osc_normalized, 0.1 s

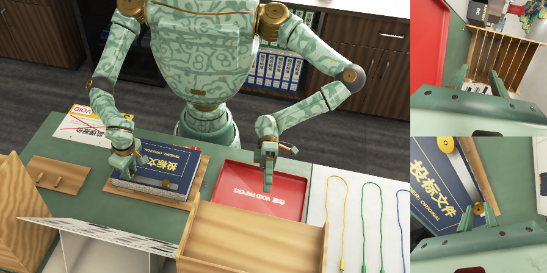R 543 -144 90, -1 0 -100, 97 -25 -1, 25. L 540 301 143, 97 10 -20, 20 1 98, 50. Base. Camera 1254 255 1147, -65 -13 -75, -20 98 0

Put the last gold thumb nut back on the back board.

[0.002, 0.000, -0.019, 0.000, 0.000, 0.000, 0.99, 0.000, 0.000, 0.000, 0.000, 0.000, 0.000, 0.09, 0.000, 0.000, 0.000]
